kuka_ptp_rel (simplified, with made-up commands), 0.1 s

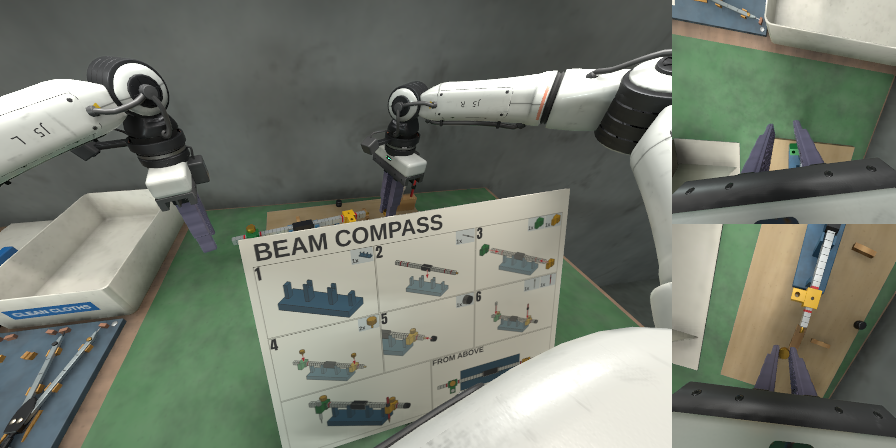R joints 115 50 -123 83 -72 80 -62, 520 -353 86, 0 0 -100, 100 -2 0, 19. L joints 97 12 -84 66 -87 99 145, 544 61 139, 0 0 -100, 100 2 0, 35. Torso joints 392. Base. Head -25 42. Camera 146 -35 463, 68 -31 -67, -42 -91 0

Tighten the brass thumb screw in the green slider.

R: PTP_REL {A1 0.71, A2 -1.59, A3 1.48, A4 -0.98, A5 0.54, A6 2.13, A7 -5.77}
R: GRIP(0.0)
L: PTP_REL {A1 0.22, A2 -4.86, A3 -0.29, A4 -7.10, A5 -0.37, A6 -0.25, A7 -2.29}
